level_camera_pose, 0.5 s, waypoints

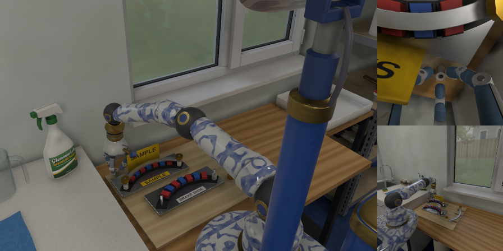R -272 863 1002, -8 100 1, -90 -7 -43, 27, tips 0 -22 146, 18 10 146, -19 11 147. Base. Camera 905, 1 55 83, 100 -1 0
R432716500492600501410493457027t500500500i500500500m500500500 B500500500

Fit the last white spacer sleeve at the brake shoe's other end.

R432718500492600501410493457022t500503500i498499500m504499500
